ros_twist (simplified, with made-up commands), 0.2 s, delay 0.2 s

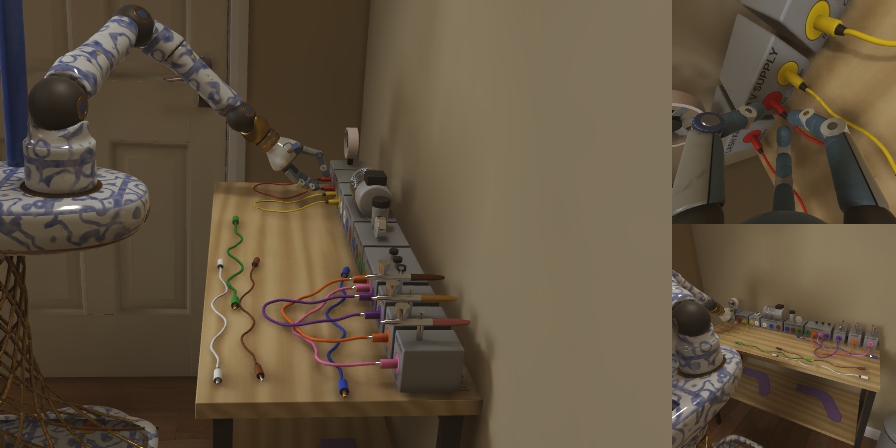R 625 332 47, 76 0 -65, -65 0 -76, 23, tips 0 -32 146, 11 7 147, -12 7 147. Base. Camera 421 -1585 660, 13 93 -35, 99 -11 6

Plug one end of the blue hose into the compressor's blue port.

twist: {linear: {x: -0.034, y: -0.100, z: 0.082}, angular: {x: -0.01, y: 0.07, z: 0.15}}
gripper: {position: 0.023}
thumb: {thumb_x: 0.000, thumb_y: 0.000, thumb_z: 0.000}
index: {index_x: 0.000, index_y: 0.000, index_z: 0.000}
middle: {middle_x: 0.000, middle_y: 0.000, middle_z: 0.000}
cmd_vel: {linear: {x: 0.000, y: 0.000}, angular: {z: 0.00}}
